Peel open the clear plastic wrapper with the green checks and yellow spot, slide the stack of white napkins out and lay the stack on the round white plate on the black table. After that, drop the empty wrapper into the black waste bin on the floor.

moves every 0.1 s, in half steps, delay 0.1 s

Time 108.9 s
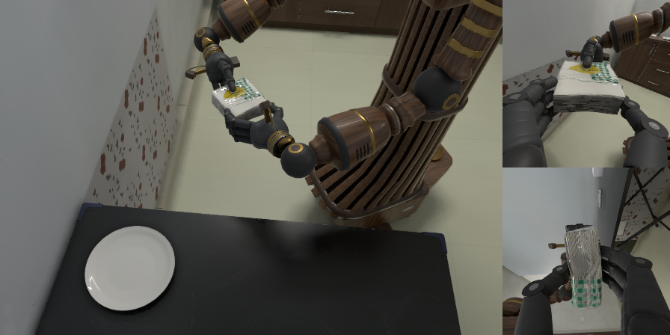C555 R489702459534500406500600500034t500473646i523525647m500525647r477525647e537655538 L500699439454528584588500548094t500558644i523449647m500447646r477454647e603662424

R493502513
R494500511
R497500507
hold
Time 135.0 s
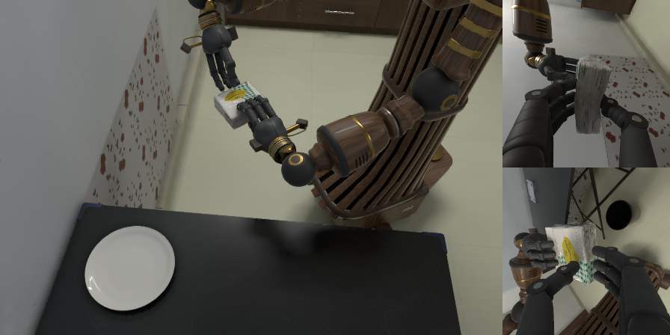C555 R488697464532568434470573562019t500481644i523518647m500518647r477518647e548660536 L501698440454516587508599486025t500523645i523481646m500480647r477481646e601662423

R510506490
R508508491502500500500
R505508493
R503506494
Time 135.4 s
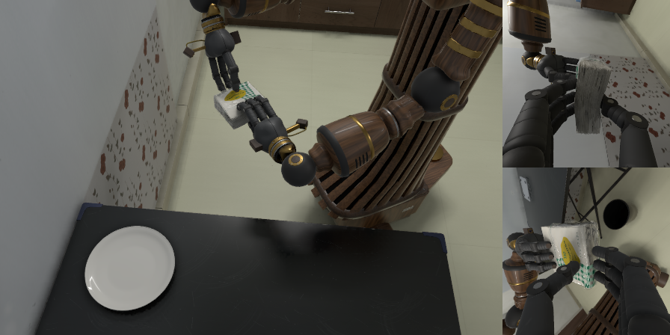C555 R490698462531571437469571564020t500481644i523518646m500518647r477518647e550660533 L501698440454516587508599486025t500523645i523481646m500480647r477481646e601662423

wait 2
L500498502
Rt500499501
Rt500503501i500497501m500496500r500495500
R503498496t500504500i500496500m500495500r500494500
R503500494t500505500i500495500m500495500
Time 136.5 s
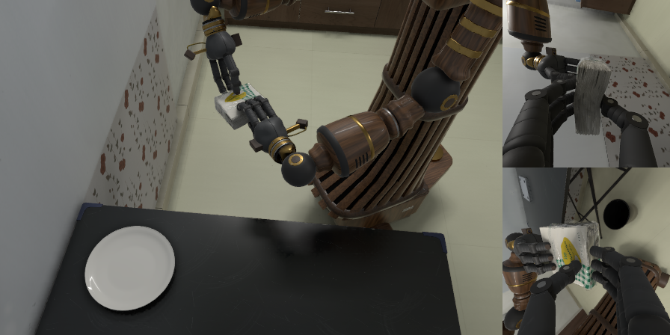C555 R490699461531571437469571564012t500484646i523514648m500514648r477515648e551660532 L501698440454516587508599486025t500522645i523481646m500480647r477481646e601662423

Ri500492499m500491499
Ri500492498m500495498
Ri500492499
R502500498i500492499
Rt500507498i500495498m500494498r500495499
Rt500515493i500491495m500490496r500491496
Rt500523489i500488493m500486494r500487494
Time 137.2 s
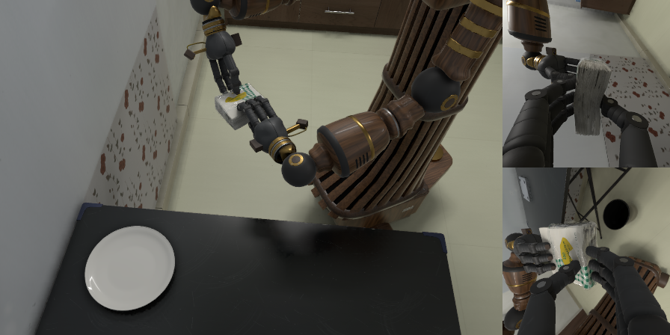C555 R490699461531571437469570564007t500485645i523508648m500510647r477513647e551660532 L501698439454516587508599486025t500522644i523481646m500480647r477481646e601662423

Rt500523488i500487493m500485493r500486494
R502498498m500486494
Rt500516492
R500500500i500490496 L499498504
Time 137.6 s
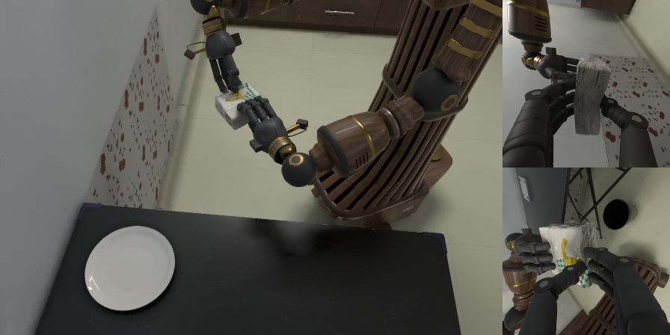C555 R490699461531571437469570564000t500492642i523504645m500509647r477508645e551660532 L501698439454516587508599486025t500522644i523481646m500480647r477481646e602662423

R500500500r500492497
hold
R502498500
hold
R500498500
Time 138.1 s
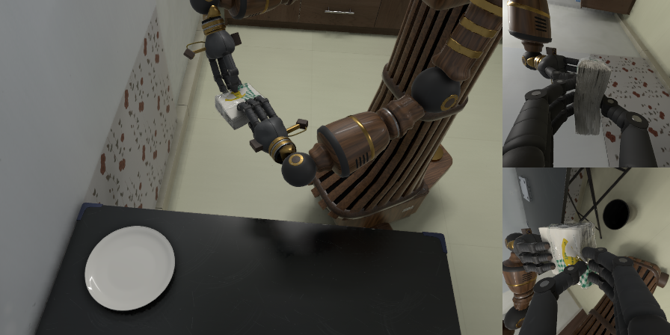C555 R490699462531571437469570564000t500492642i523503645m500509647r477507645e551660532 L501698439454516587508599486025t500522644i523481646m500480647r477481646e602662423

hold
hold
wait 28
R500500500
R499500504
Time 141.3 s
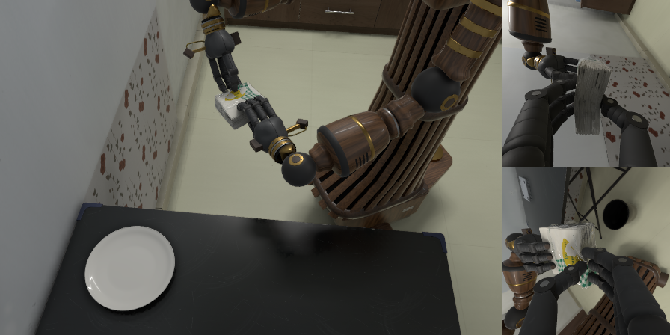C555 R490699462531571437469571564000t500492642i523502645m500509647r477507645e550660532 L501698440454516587508599486025t500522644i523481646m500480647r477481646e601662423

R499500506
R498500508m500485494
R497500507t500515492
R496502509r500493497
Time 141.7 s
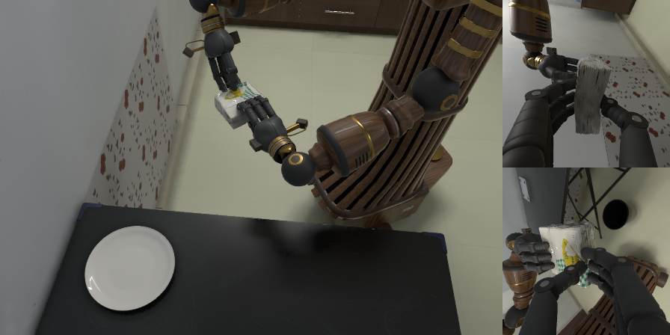C555 R489699463531571437469571564000t500492642i523501645m500509647r477506645e550660533 L501698440454516587508599486025t500522644i523481646m500480647r477481646e601662423

R496502509
R496502509t500515492
R494500511m500485493
R494500509i500496498
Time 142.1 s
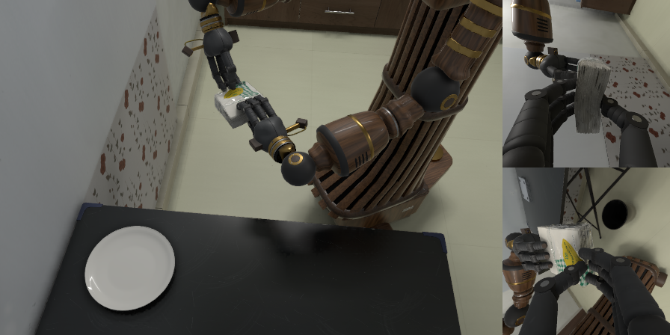C555 R488699465531571437469571564000t500493642i523498643m500509648r477503644e549660535 L500698440454516587508599486025t500522645i523481646m500480647r477481646e601662423

hold
R499498504
Rt500516492
hold
hold
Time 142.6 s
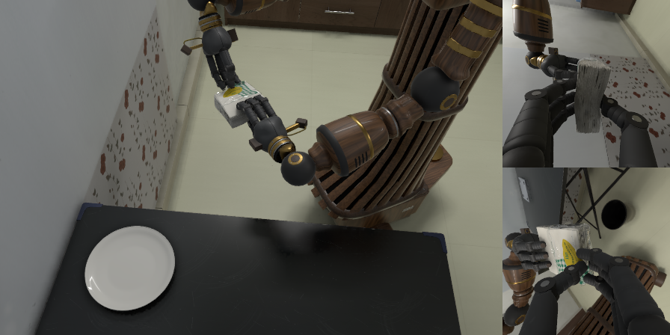C555 R488699466531571437469571564000t500493643i523495642m500509648r477501643e549660536 L500698440454516587508599486025t500522645i523481646m500480647r477481646e601662423

Rm500484493r500498499
R500500502
R499502504m500483493
R497504507
R496508509
R494510511i500498500r500498500
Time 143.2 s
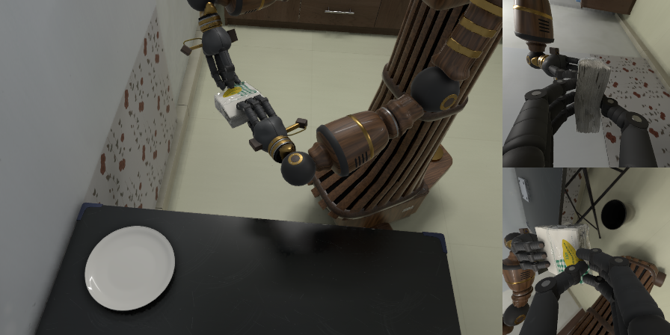C555 R487700467531571436469571564000t500494643i523495642m500510648r477500642e548660536 L500698440454516587508599486025t500522645i523481646m500480647r477481646e601662423

R493510513
R493510515
R493510515t500516491
R493508513
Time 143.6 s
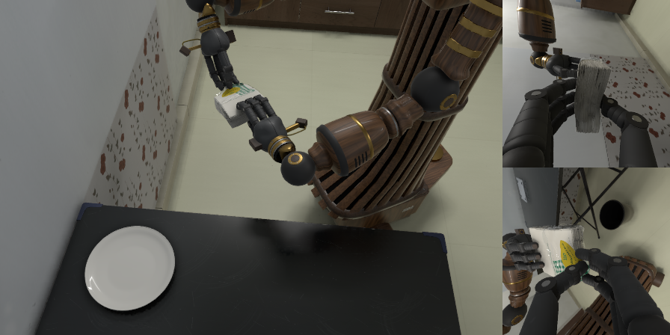C555 R486703469531571436469571564000t500494643i523494642m500510648r477499642e547660538 L500698440454516587508599486025t500522644i523481646m500480647r477481647e601662423

R493508513m500482492
R493508515
R493506515
R493504513
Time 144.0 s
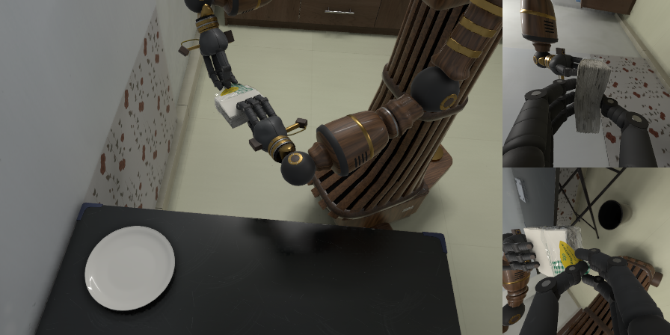C555 R485704471531571437469571564000t500494642i523493642m500510648r477498642e546660540 L500698440454516587508599486025t500522644i523481646m500480647r477481647e601662423

hold
hold
Rr500499500
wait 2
R499500504i500499499
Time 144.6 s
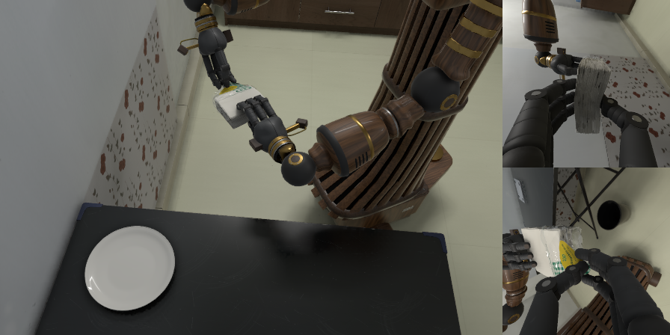C555 R484705473531571437469571564000t500494642i523493642m500510648r477498642e546659541 L500698440454516587508599486025t500522644i523481646m500480647r477481647e601662423

R497502507
R493504513
R493504517
R492506519
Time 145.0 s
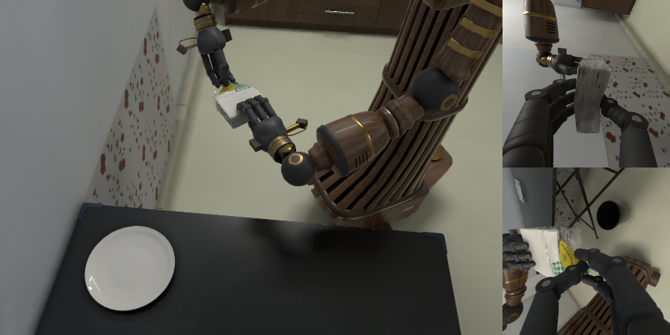C555 R483706474531571437469571564000t500494642i523493641m500510648r477497642e545659542 L500698440454516587508599486025t500522644i523481646m500480647r477481647e601662423

R493506517
R491506517
R490506518
R490506520
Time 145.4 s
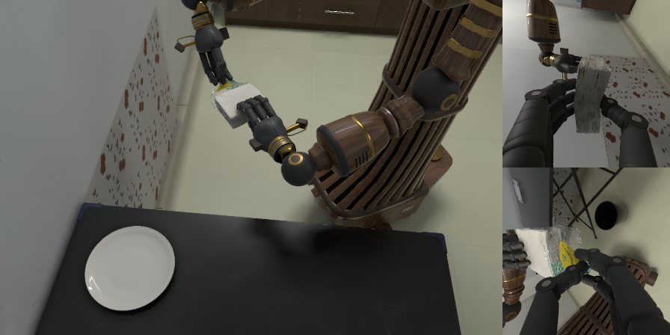C555 R481707478531571437469571564000t500495642i523492641m500510648r477497642e543659544 L501698440454516587508599486025t500522644i523481646m500480647r477481647e601662423

R490506520m500481492
R490508520
R490508522
R490506522
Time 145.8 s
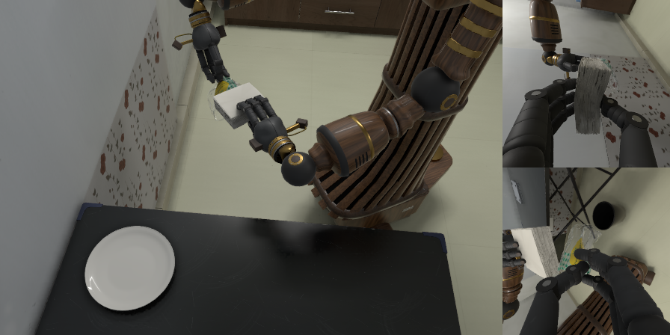C555 R479709483531571437469571564000t500496642i523492641m500511649r477497642e541658547 L500698440454516587508599486025t500522644i523481646m500480647r477481646e601662423

R490506522
R490506518
R491504515
R496502509
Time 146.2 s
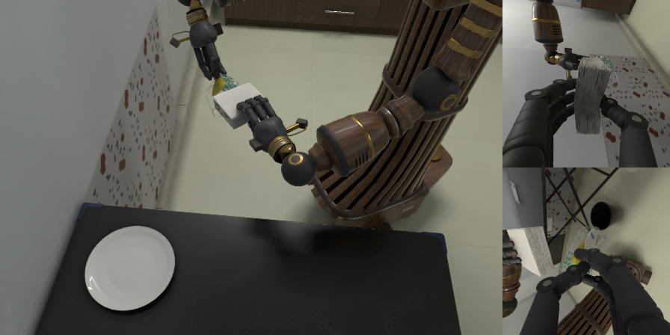C555 R476710487531571437469571564000t500496641i523492641m500511649r477497642e539657550 L500698440454516587508599486025t500522644i523481646m500480647r477481646e601662423

R499500504
hold
hold
hold
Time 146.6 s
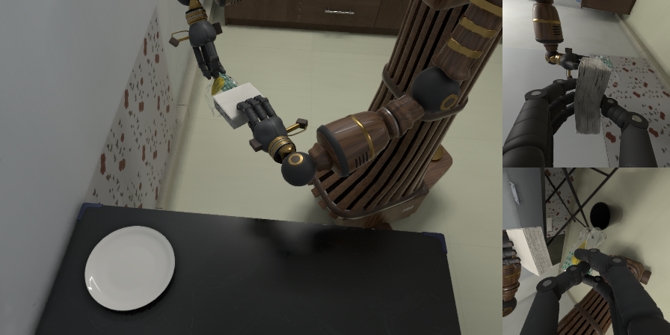C555 R476711488531571437469571564000t500497641i523492641m500511649r477497642e539657550 L501698440454516587508599486025t500522644i523481646m500480647r477481646e601662423

hold
hold
hold
hold
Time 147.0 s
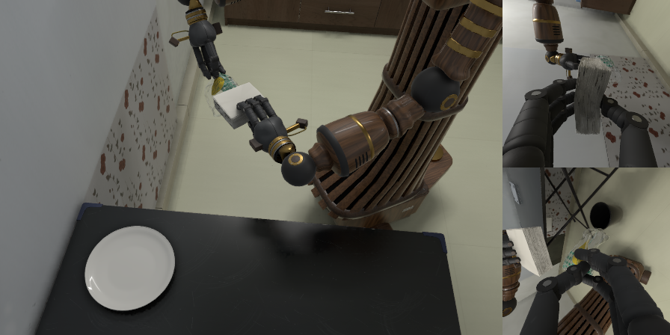C555 R476711488531571437469571564000t500497641i523492641m500511649r477497642e539657550 L500698440454516587508599486025t500522644i523481646m500480647r477481646e601662423

hold
hold
hold
hold
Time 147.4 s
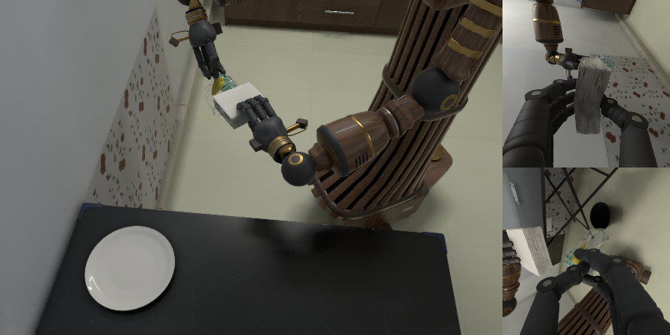C555 R476710488531571437469571564000t500497641i523492641m500511649r477497642e539657550 L500698440454516587508599486025t500522644i523481646m500480647r477481646e601662423

hold
hold
hold
hold
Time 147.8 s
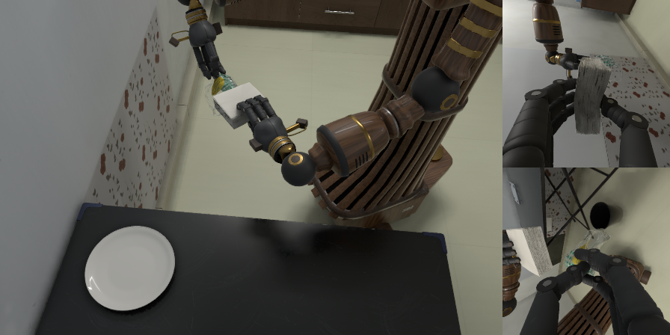C555 R476711488531571437469571564000t500497641i523492641m500511649r477497642e539657550 L500698440454516587508599486025t500522644i523481646m500480647r477481646e601662423

hold
hold
hold
hold
hold
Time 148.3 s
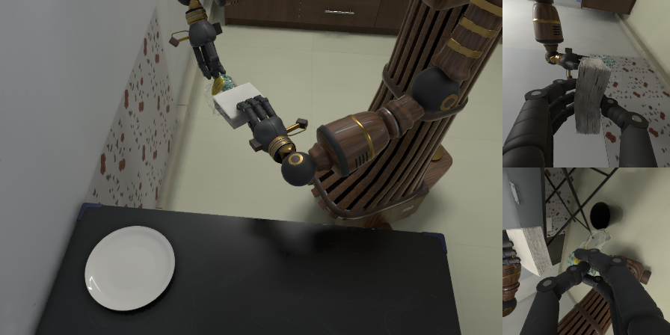C555 R476711488531571437469571564000t500497641i523492641m500511649r477497642e539657550 L500698440454516587508599486025t500522644i523481646m500480647r477481646e601662423

hold
L498496487498492500500
L496492471496484499500
L490484455494478497500
L485478442493472495500
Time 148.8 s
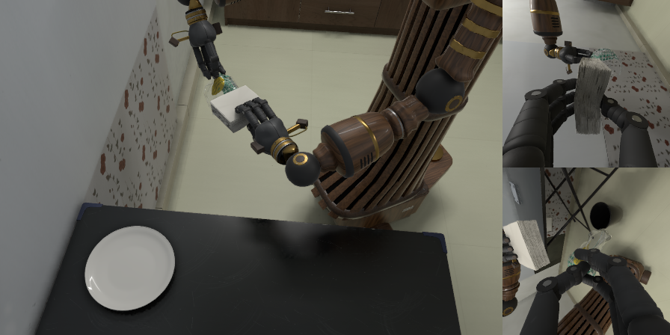C555 R476711488531571437469571564000t500497641i523492641m500511649r477497642e539657550 L499697436447518583510598485025t500522644i523481646m500480647r477481647e604662422

L478472435493468495500
L476468434493468495500
L470462433495468495500
L469460431495468495500
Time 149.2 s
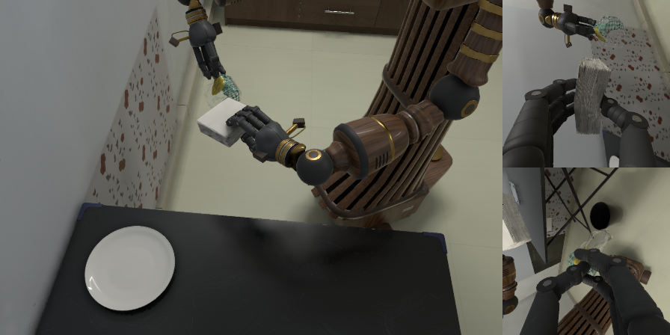C555 R476710488531571437469571564000t500497641i523492641m500511649r477497642e539657550 L494691421431525568518597483025t500522644i523481646m500480647r477481646e611663418

L467456430495468495500
L464454432495468493500
L460454433495468493500
L460452435495470493500
